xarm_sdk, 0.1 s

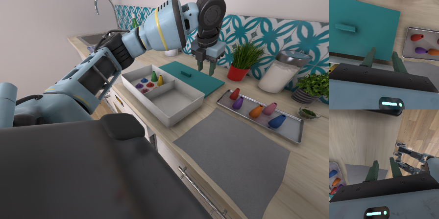R 371 -212 1059, 0 -1 -100, -93 -37 0, 32. L 620 290 1019, 35 0 -94, -3 -100 -1, 46. Base. Head 49 46. Camera 189 61 1240, 45 53 -72, 76 -65 0
right.set_servo_cartesian([370.7, -211.8, 1058.6, 179.8, -0.5, -68.1])
right.set_gripper_position(248)
left.set_servo_cartesian([619.6, 289.8, 1019.3, -179.5, -20.4, -1.7])
left.set_gripper_position(357)
base.move(0.0, 0.0, 0.0)
head.move(49.4, 45.7)

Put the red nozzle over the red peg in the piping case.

right.set_servo_cartesian([370.5, -211.6, 1058.4, 179.8, -0.4, -68.1])
left.set_servo_cartesian([650.9, 237.1, 1018.4, -179.7, -19.0, -4.1])
base.move(0.1, 0.2, 0.0)
